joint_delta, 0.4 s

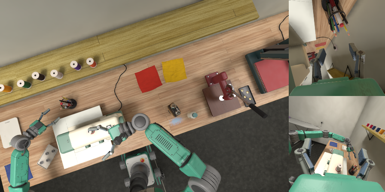R joints 148 17 39 81 57 -66 81, 491 12 531, -17 98 -7, 98 17 5, 116. L joints 93 51 96 72 121 51 127, 714 325 218, 52 -64 -56, 84 52 19, 66. Torso joints 328. Base. Camera 557 -230 1241, 10 -2 -99, -29 -96 -1

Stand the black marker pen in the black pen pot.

R500501500500500499500500 L506522504514508515496524 B500500500
